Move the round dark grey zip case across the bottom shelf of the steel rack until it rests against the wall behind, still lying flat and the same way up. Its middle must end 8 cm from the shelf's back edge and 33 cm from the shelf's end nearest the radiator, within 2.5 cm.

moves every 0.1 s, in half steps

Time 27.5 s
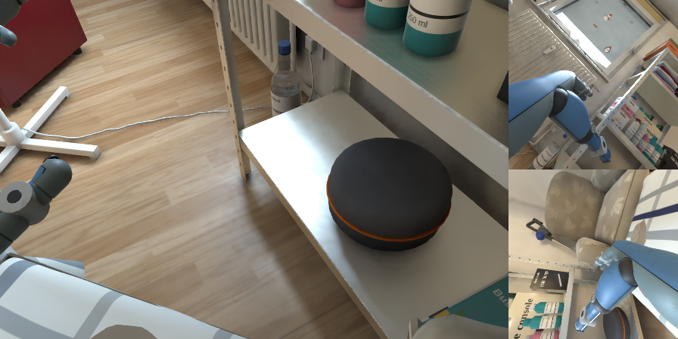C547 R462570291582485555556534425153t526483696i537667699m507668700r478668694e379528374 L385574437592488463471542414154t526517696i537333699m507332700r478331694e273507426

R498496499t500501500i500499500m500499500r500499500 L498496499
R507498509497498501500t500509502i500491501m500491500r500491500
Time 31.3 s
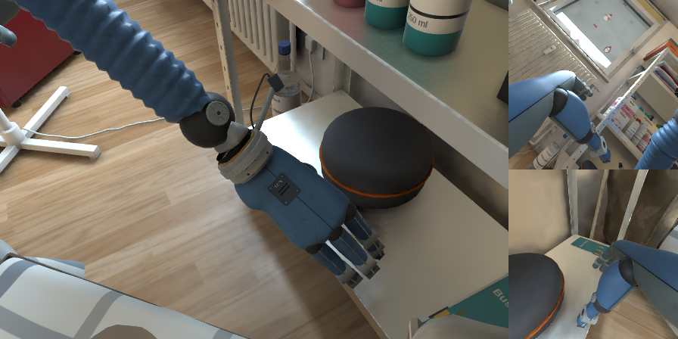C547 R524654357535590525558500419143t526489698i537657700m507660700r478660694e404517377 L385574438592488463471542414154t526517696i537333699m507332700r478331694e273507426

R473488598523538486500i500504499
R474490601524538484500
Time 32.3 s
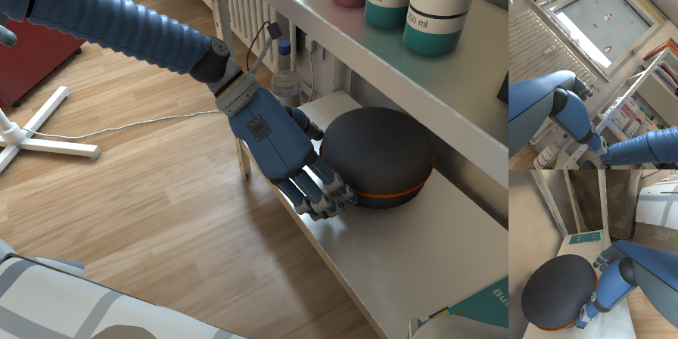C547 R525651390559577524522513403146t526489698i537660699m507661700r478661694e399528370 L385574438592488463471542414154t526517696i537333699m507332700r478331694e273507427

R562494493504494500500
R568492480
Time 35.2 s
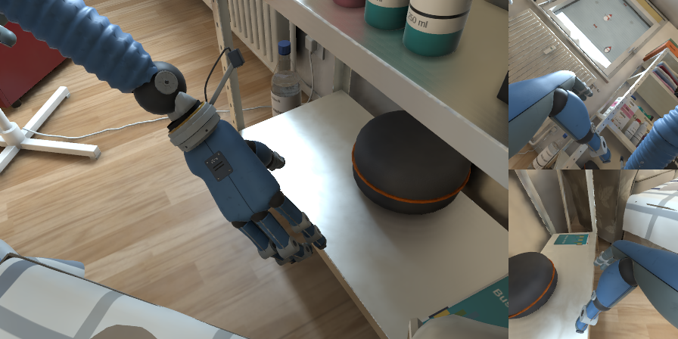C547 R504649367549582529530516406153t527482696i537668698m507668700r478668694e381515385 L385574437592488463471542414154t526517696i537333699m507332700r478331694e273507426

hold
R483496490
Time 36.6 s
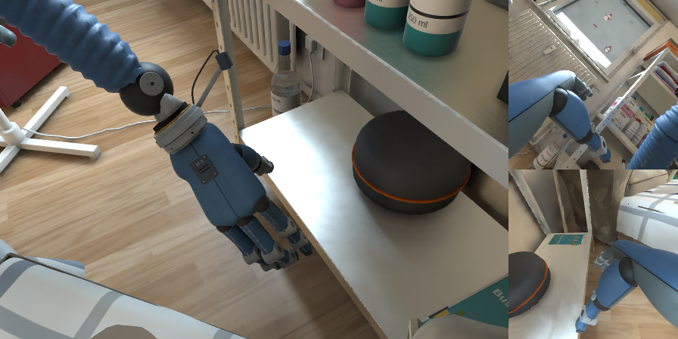C547 R499649364548583528529515405153t527482696i537668698m507668700r478668694e379513386 L385574438592488463471542414154t526517696i537333699m507332700r478331694e273507426

hold
hold
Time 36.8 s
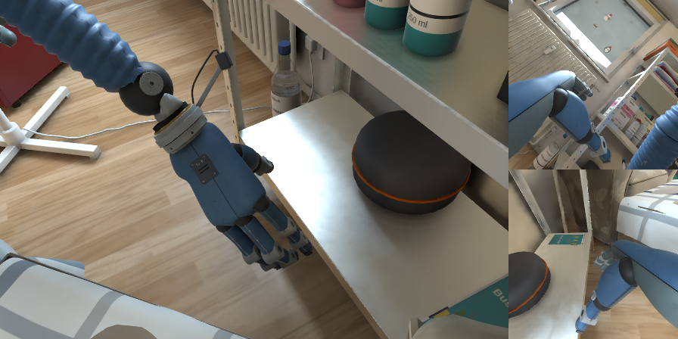C547 R499649364548583528528515405153t527482696i537668698m507668700r478668694e379513386 L385574438592488463471542414154t526517696i537333699m507332700r478331694e273507426

hold
hold
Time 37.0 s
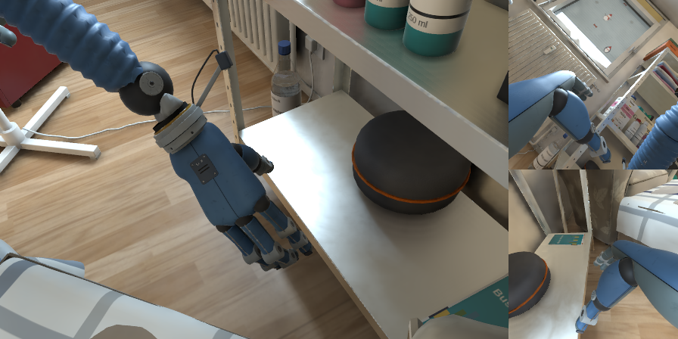C547 R499649364548583528528515405153t527482696i537668698m507668700r478668694e379513386 L385574438592488463471542414154t526517696i537333699m507332700r478331694e273507426

hold
hold
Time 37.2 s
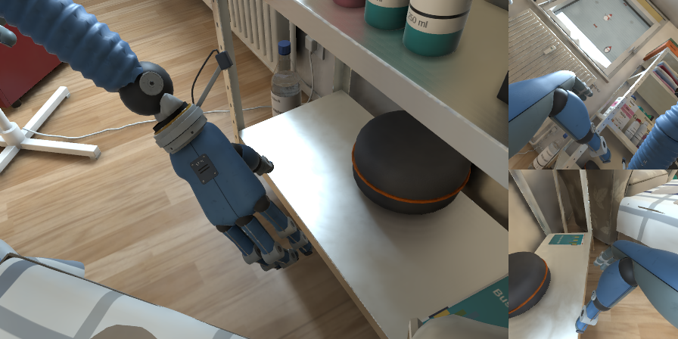C547 R499649364548583528528515405153t527482696i537668698m507668700r478668694e379513386 L385574437592488463471542414154t526517696i537333699m507332700r478331694e273507426

hold
hold
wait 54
done
